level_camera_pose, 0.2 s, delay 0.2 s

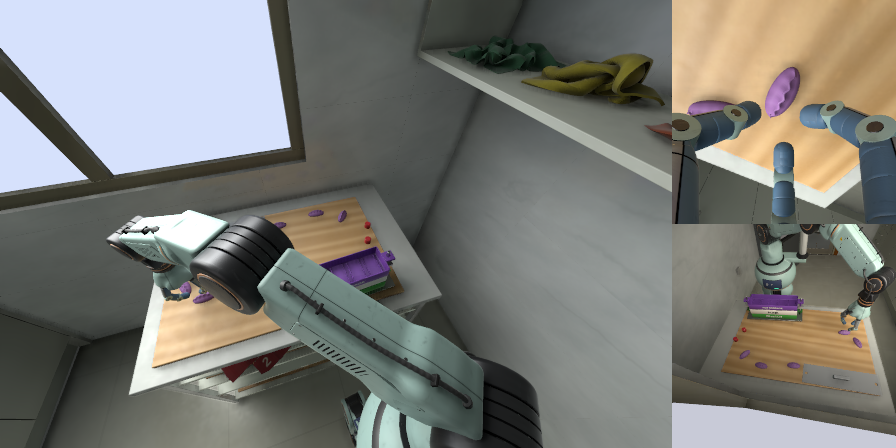R -418 643 301, 0 100 2, 31 2 -95, 34, tips 0 -29 145, 20 11 145, -20 11 145. Base. Camera 1551, 0 76 65, 100 0 0
R395661325500600502531502405034t500500500i500500500m500500500 B500500500

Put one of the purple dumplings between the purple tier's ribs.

R395664325499600502531502405042t500500501i505503501m496503501
